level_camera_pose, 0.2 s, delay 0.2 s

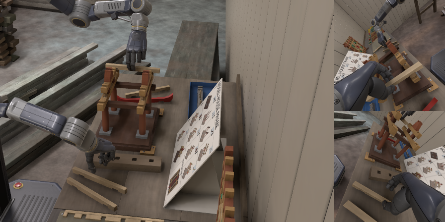R -195 956 1197, 0 100 1, 52 -1 85, 35, tips 15 22 124, 24 71 125, 6 72 125, -10 41 66, -21 39 59. L -109 808 1642, 0 100 0, 11 0 99, 9, tips 15 -36 123, 24 -60 125, 6 -60 125, -10 -43 56, -22 -41 51. Base. Camera 1026, 2 52 85, 100 -3 0
R451739549500600501552499585035t500500500i500500500m500500500r500500500l500500500 L473702661500600500511500599009t500500500i500500500m500500500r500500500l500500500 B500500500

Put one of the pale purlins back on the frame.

R451745549500600500549500587035m500499500l500500499 L473702661500600500511500599000t502486495i499508497m499507496l501501501
